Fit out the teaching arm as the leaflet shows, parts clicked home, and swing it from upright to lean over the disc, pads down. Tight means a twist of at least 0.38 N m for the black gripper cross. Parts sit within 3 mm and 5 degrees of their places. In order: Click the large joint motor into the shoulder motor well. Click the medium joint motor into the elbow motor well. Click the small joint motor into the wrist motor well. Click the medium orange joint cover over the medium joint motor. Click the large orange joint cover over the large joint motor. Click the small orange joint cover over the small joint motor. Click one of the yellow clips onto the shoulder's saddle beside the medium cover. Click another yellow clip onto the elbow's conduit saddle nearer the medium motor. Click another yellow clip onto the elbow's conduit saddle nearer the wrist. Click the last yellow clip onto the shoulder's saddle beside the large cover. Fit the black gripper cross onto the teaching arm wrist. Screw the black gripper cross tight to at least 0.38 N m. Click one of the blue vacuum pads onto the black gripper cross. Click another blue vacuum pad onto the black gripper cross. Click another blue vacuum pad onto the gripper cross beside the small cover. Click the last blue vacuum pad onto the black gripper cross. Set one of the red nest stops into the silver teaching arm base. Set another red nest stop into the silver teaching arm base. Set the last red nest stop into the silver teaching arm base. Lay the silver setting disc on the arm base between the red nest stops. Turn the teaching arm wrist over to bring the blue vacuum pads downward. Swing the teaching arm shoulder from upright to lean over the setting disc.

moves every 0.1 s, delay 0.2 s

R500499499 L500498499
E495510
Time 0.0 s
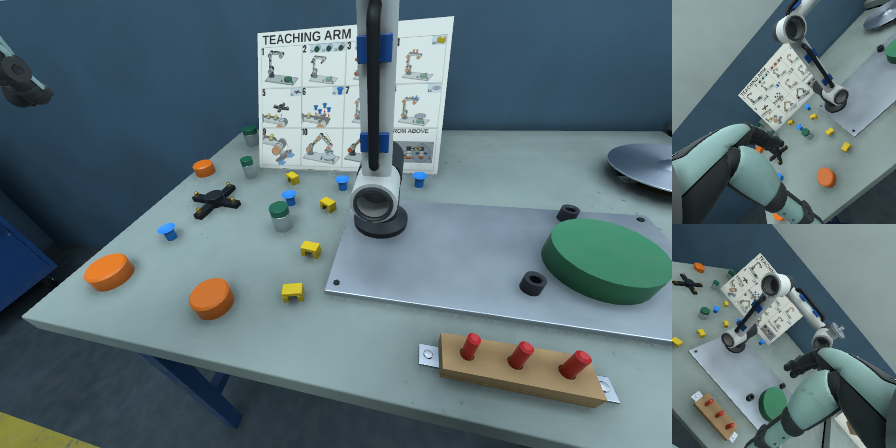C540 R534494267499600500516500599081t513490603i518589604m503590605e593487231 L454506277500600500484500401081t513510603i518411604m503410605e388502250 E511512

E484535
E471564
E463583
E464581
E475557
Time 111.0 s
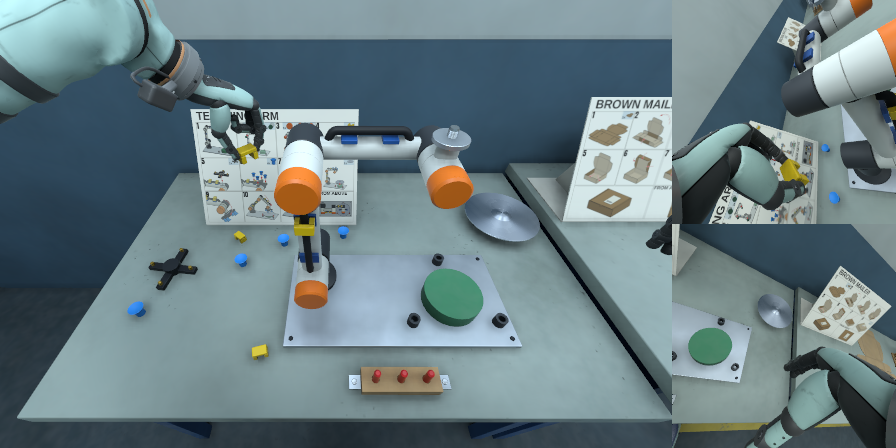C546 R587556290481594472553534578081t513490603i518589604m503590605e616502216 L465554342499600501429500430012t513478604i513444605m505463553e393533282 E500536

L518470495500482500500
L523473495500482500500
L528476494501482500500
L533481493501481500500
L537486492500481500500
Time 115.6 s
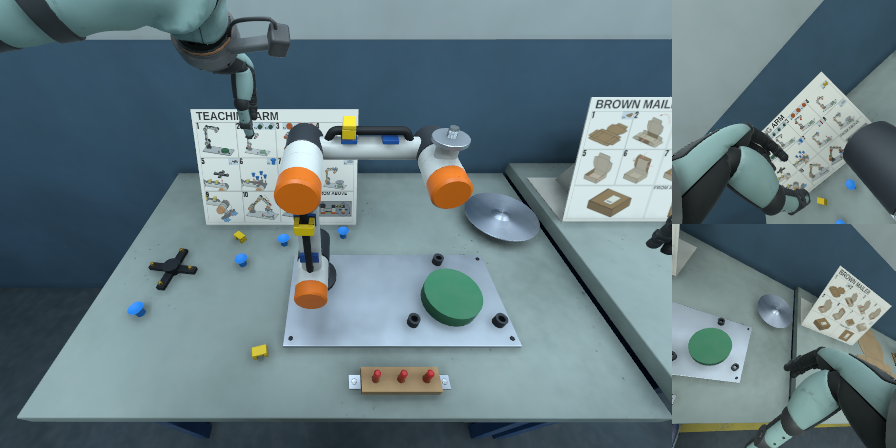C546 R587556290481594472553534578081t513490603i518589604m503590605e616502216 L466549346500600502511502401026t513487604i513434605m505463562e405513283 E500536

L475543512500489500500
L479544513500488500500
L481544513500488500500
L481544513500488500500
L482545513500487500500
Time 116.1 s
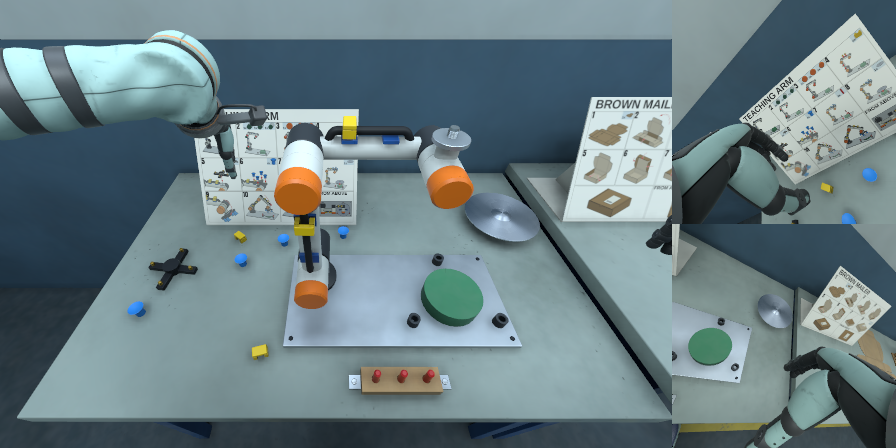C546 R587556290481594472553534578081t513490603i518589604m503590605e616502216 L452573354501600501531501405026t513487604i513434605m505463562e400524284 E500536

L483546514500486500500
L484546514500486500500
L485546513500486500500
L487546513501486501500
L488546511501487501500
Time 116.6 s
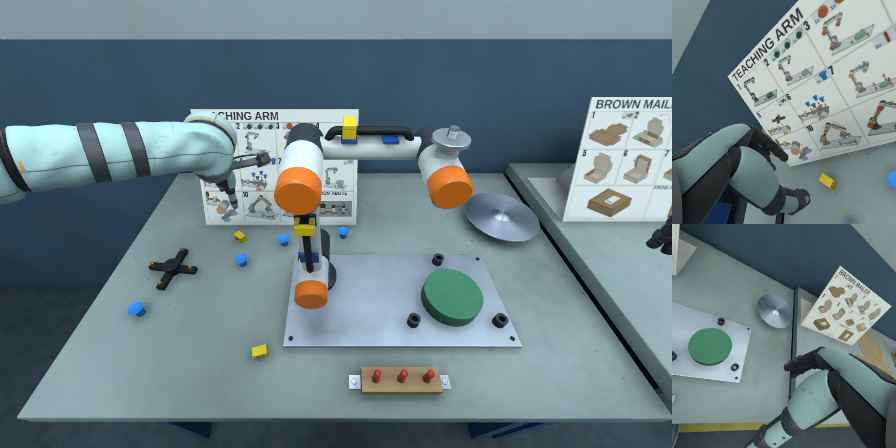C546 R587556290481594472553534578081t513490603i518589604m503590605e616502216 L442599362501600500554499416026t513487604i513434605m505463562e403537290 E500536

L490545509500488501500e520527510
L493539506501490501500
L496530503501492501500
L499516501501495500500
L500504499
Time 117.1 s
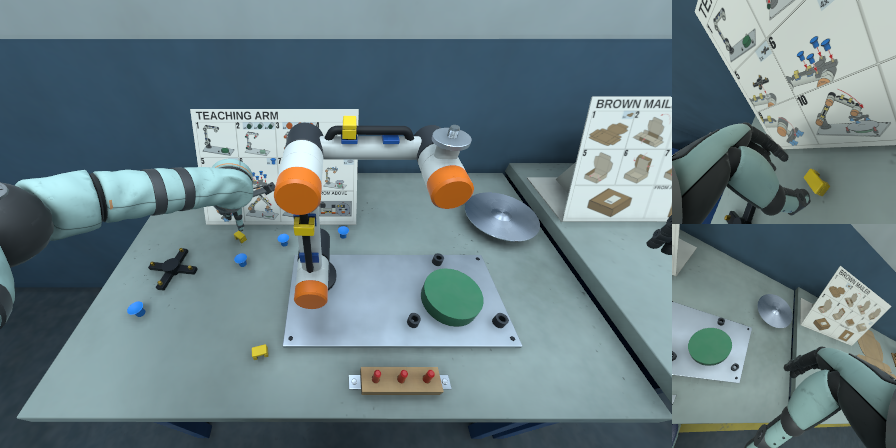C546 R587556290481594472553534578081t513490603i518589604m503590605e616502216 L436625368499600499573500431026t513487604i513434605m505463562e412552295 E500536

hold
hold
L500505499500498500500
L500512499499496500500
L500513499
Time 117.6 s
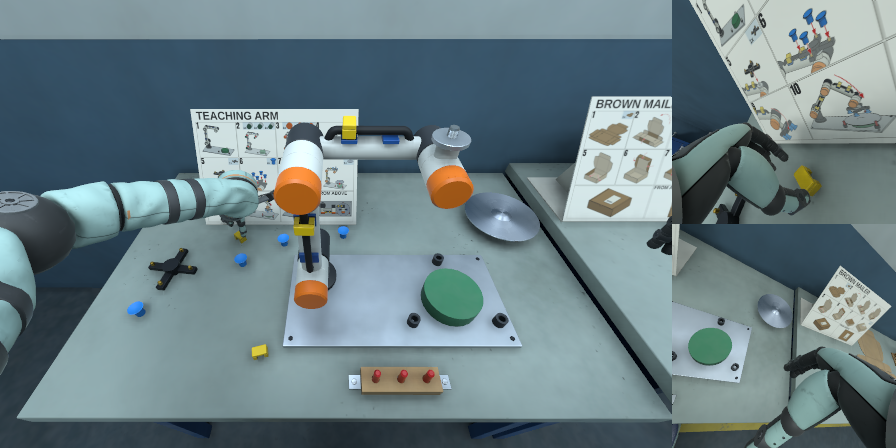C546 R587556290481594472553534578081t513490603i518589604m503590605e616502216 L435629368499600500576500434026t513487604i513434605m505463562e414555296 E500536

L500510499t500497500i500502500
L500505498t500495500i500505500
L500502498
Lt500496500i500504500
Lt500497500i500504500
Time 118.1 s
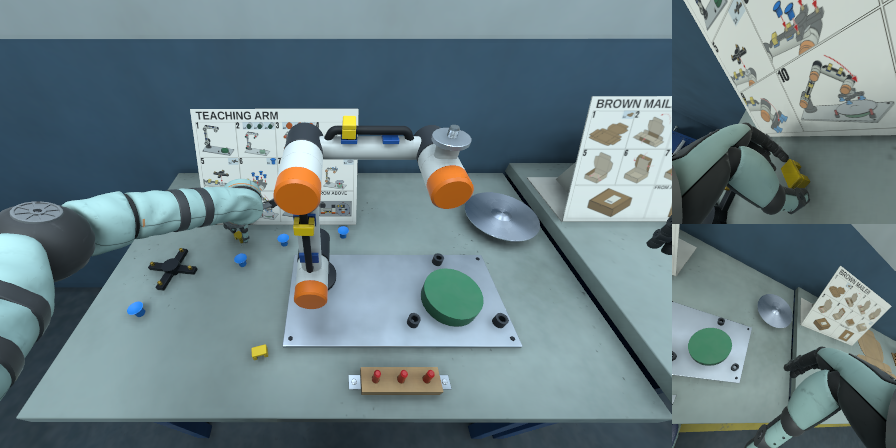C546 R587556290481594472553534578081t513490603i518589604m503590605e616502216 L436635368499600499578500437023t513485604i513436605m505463562e417559296 E500536

Lt500497500i500504500
Lt500497500i500504500
Lt500497500i500504500
Lt500494499i500506499
Lt502480494i503520493m500500498
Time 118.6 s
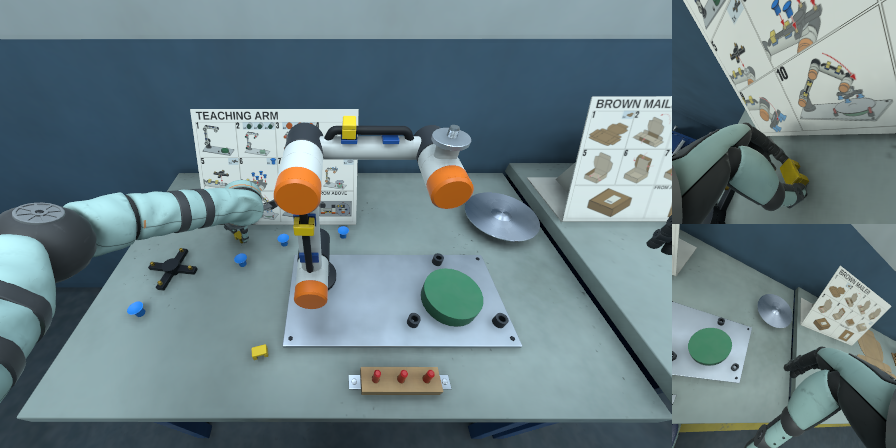C546 R587556290481594472553534578081t513490603i518589604m503590605e616502216 L436636368499600499578500437015t513480604i513442605m505463562e417559297 E500536

Lt503467486i505532485m500500497
L500496499t504464483i506534482
L500485499500501499500t504463482i505535481m500500497
L500472498500502500500i506535481
L503462497500505500500m500500497
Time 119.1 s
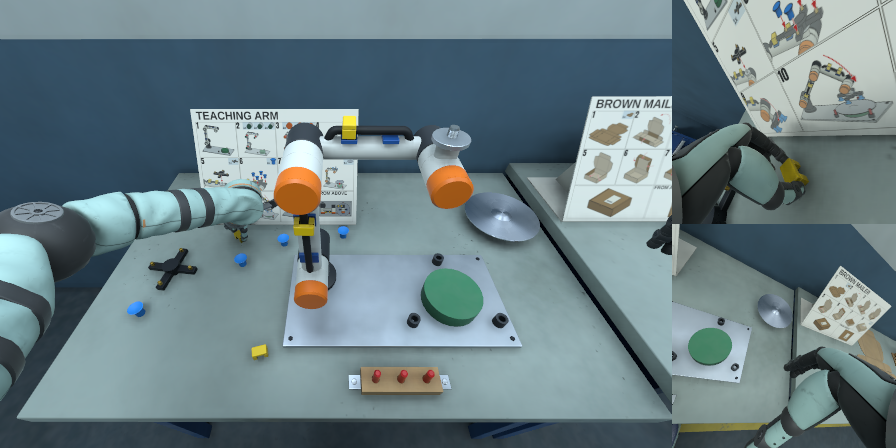C546 R587556290481594472553534578081t513490603i518589604m503590605e616502216 L436635368499600499578500437012t513478604i513444605m505463559e417559297 E500536

L507454497500507500500t505464482e490472497
L511450496500508500500e494470498
L515450497499509500500m500500498
L518451499499510500500
L519452502499510500500
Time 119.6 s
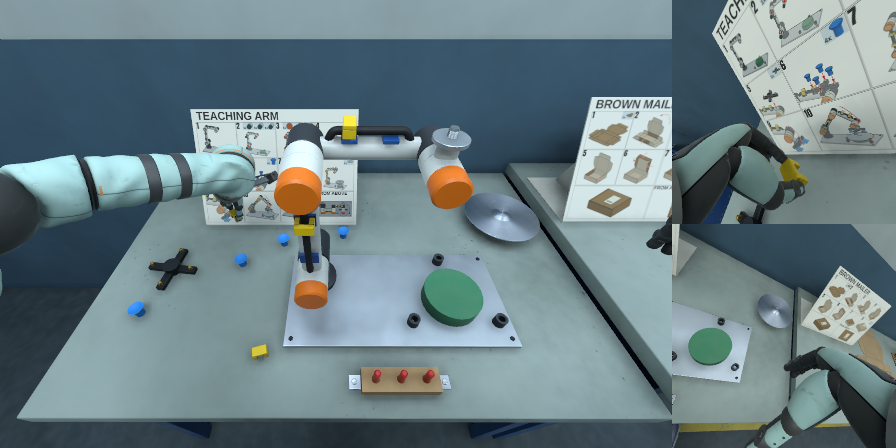C546 R587556290481594472553534578081t513490603i518589604m503590605e616502216 L439615367499600500571500429011t513478604i513444605m505463556e411546295 E500536

L520453504499511500500m500500498
L520454506500511500500
L521454508500511500500
L521454509500512500500
L520454509500512500500
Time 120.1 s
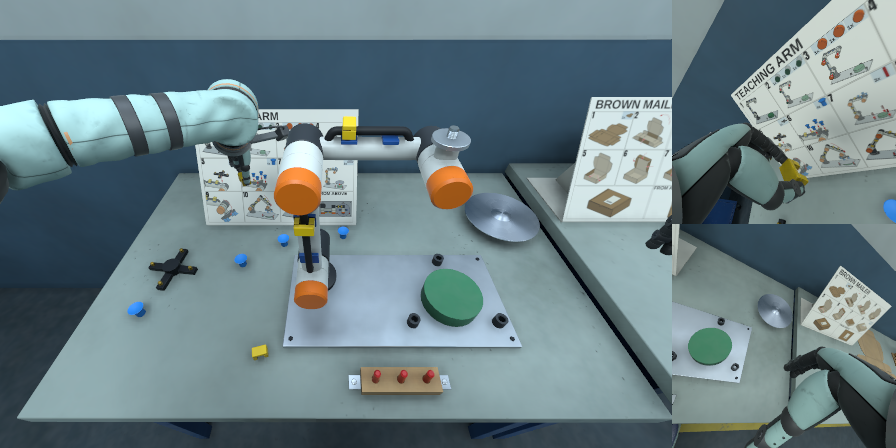C546 R587556290481594472553534578081t513490603i518589604m503590605e616502216 L451586370499600499553500415012t513477604i513444605m505463553e413534295 E500536

L521454508500511500500
L521454507500511500500
L521454505500512500500
L522454501500511500500
L522455496500511500500
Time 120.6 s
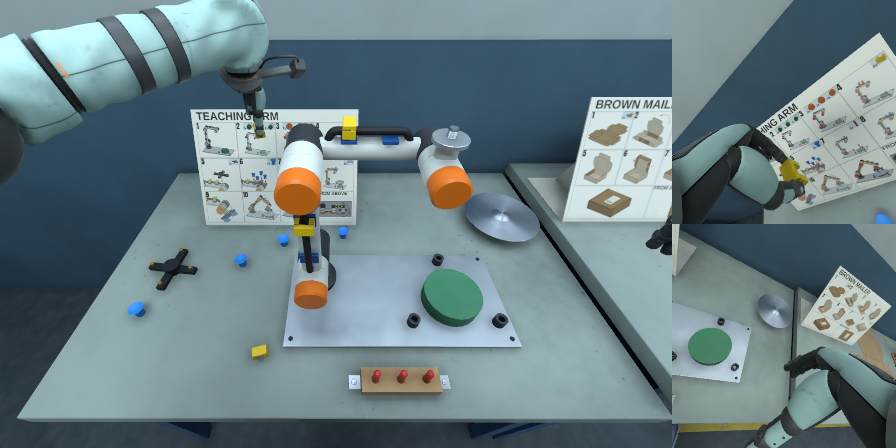C546 R587556290481594472553534578081t513490603i518589604m503590605e616502216 L463561375498600498533499406011t513477604i513444605m505463553e422526296 E500536

L522456488501511500500
L522459480501510500500e510478493
L521468474500509500500e504480492
L516476472500507500500e498487494
L508487482500504500500
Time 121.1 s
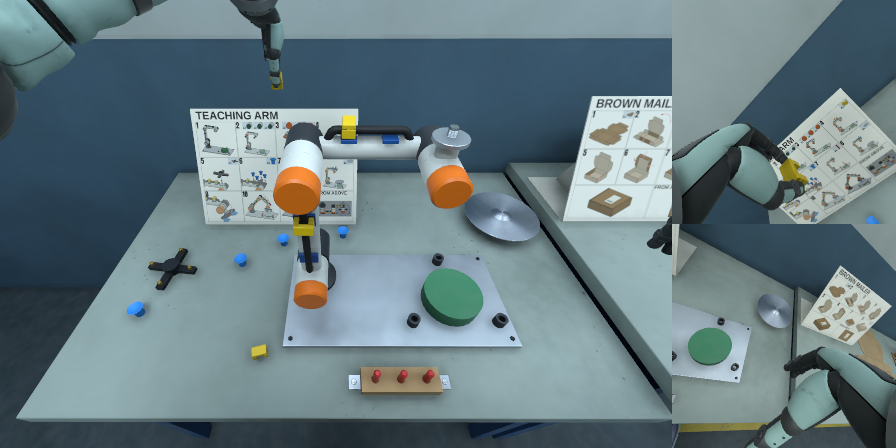C546 R587556289481594472553534578081t513490603i518589604m503590605e616502216 L476538369497600499513499401011t513478604i513444605m505463553e431515294 E500536

L501496493
L499499499
hold
B500499500
B496492500
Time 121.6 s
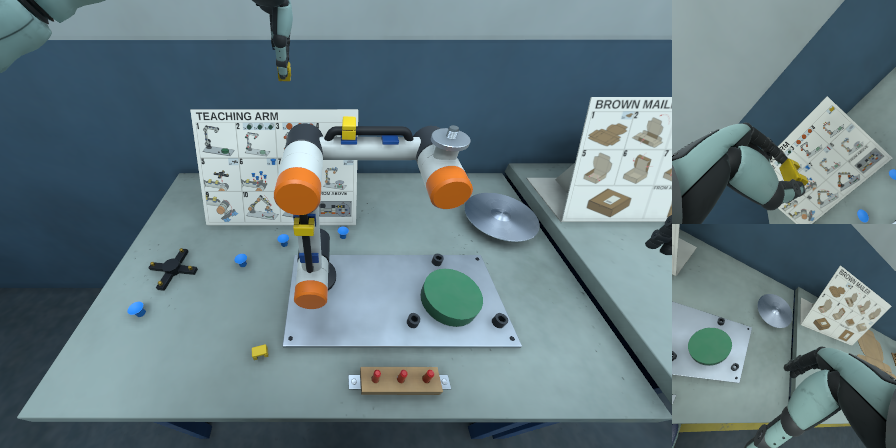C546 R587556290481594472553534578081t513490603i518589604m503590605e616502216 L480534364497600499507499400011t513478604i513444605m505463553e430512292 E500536

B490479500
L503497496500500500500 B484466500
B480457500
B478452500
B478453500
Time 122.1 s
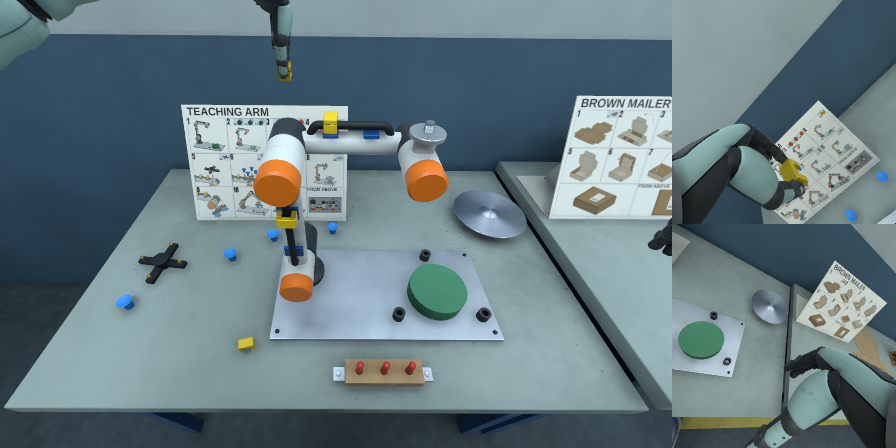C546 R588556289481594472553534578081t513490603i518589604m503590605e616502216 L480534363498600498507498400011t513478604i513444605m505463553e430511292 E500536

B481460500
L493501501 B486471500
B493484500
hold
hold
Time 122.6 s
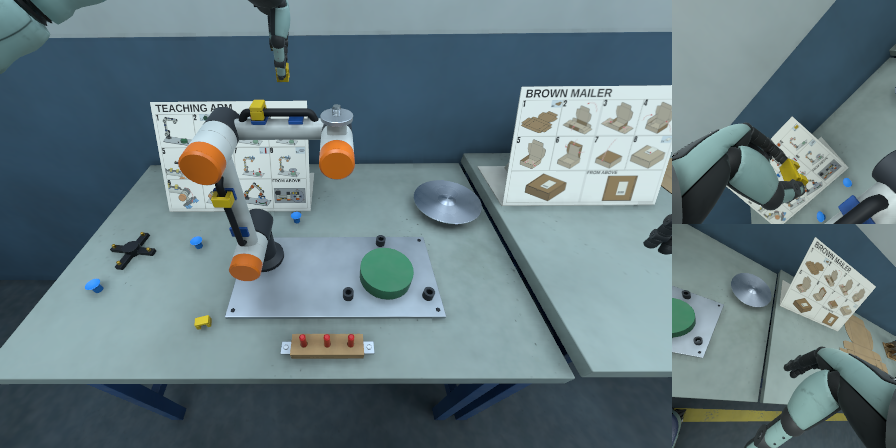C546 R586557290480594472553534578081t513490603i518589604m503590605e613502218 L479534364497600499508499400011t513478604i513444605m505463553e426512294 E500536

hold
hold
hold
L502497497
hold
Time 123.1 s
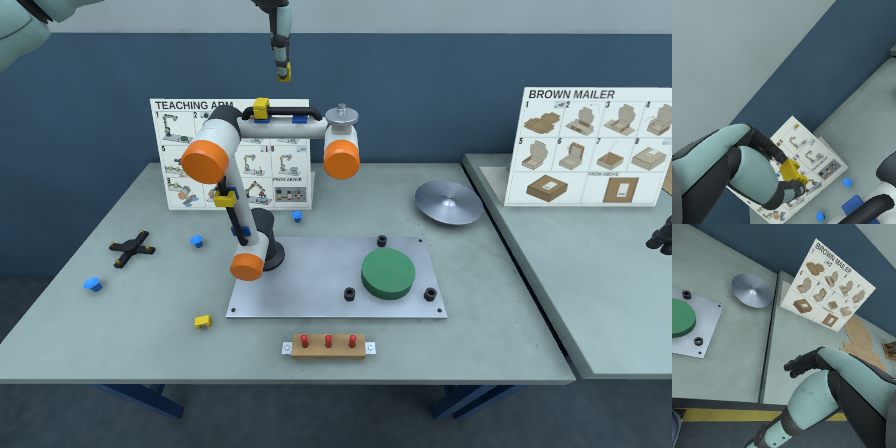C546 R587556290481594472553534578081t513490603i518589604m503590605e617502216 L480534363497600498507498400011t513478604i513444605m505463553e430512292 E500536

hold
hold
L499498497
L504497487500502500500
L508497478500504500500
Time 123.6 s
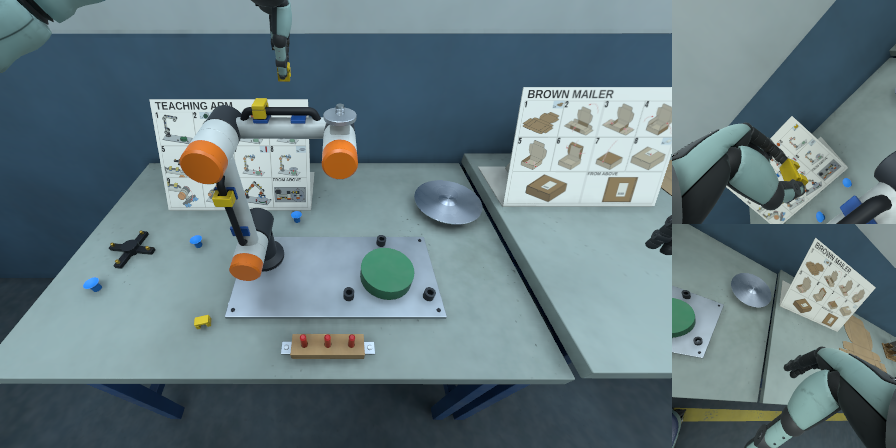C546 R587556290481594472553534578081t513490603i518589604m503590605e616502216 L480534363497600498508498400011t513478604i513444605m505463553e430512292 E500536

L508499475500504500500
L508501477500504500500
L505505483499504500500
L503508489499503500500
L501505495
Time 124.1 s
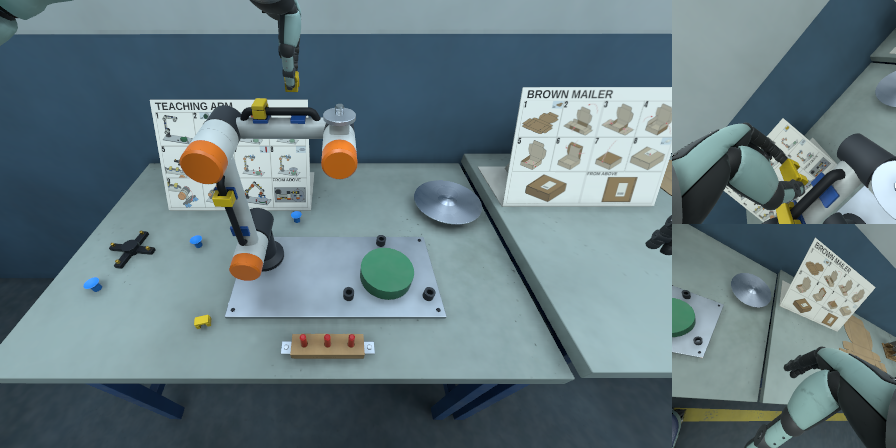C546 R587556290481594472553534578081t513490603i518589604m503590605e616502216 L484534353497600499500499400012t513478604i513444605m505463553e425510290 E500536

hold
hold
hold
L499504497
L500510495501500500500
L500513496501499501500
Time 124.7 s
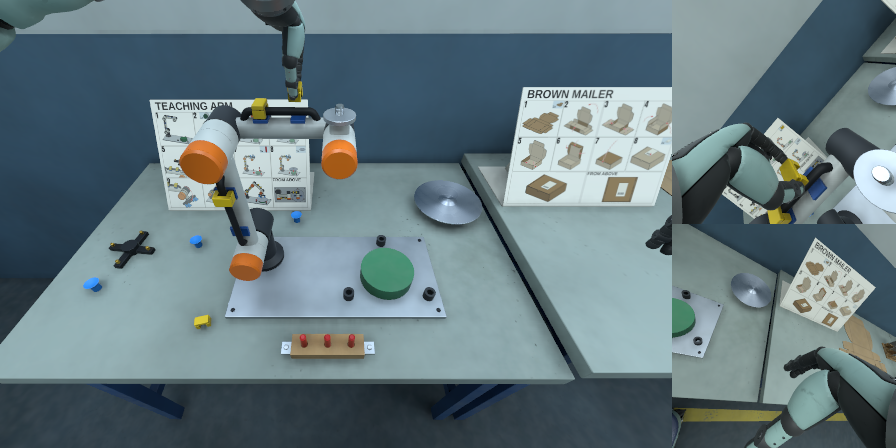C546 R587556290481594472553534578081t513490603i518589604m503590605e616502216 L485536351497600498499498400012t513478604i513444605m505463553e424510290 E500536

L499513498
L499512499
L499510499
hold
L498508500
